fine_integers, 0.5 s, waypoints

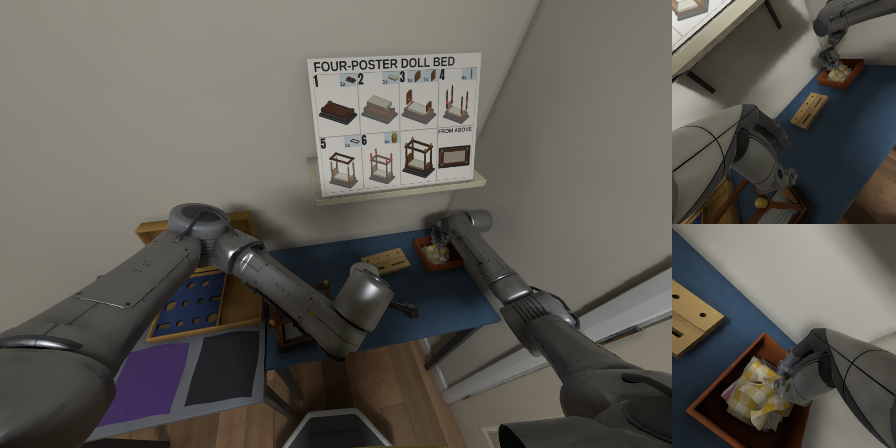R 709 -471 53, -10 -9 -99, 97 20 -12, 0, tips 18 46 132, 25 61 135, 6 58 133, -11 46 62. L 415 -104 232, 0 0 -100, -98 20 0, 32, tips 15 -27 134, 25 -75 135, 7 -75 135, -11 -43 72. Base. Head -4 45. Camera 138 -8 783, 70 -5 -71, -7 -100 0
70871,-47095,5291,-19654,-24172,2084,0,1802,4645,13237,2518,6107,13512,637,5846,13336,-1064,4555,6192,41502,-10368,23241,19918,-24282,20,3221,1465,-2678,13420,2541,-7510,13528,682,-7527,13522,-1068,-4347,7154,0,0,0,-687,7848

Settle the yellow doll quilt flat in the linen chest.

71025,-47143,5285,-20722,-24390,165,1872,1526,3215,13415,2527,6843,13501,677,6856,13524,-1064,4331,7154,41467,-10381,23229,19922,-24284,23,3227,1496,-2690,13429,2533,-7448,13535,685,-7464,13536,-1071,-4317,7119,1,-1,-5,-687,7843
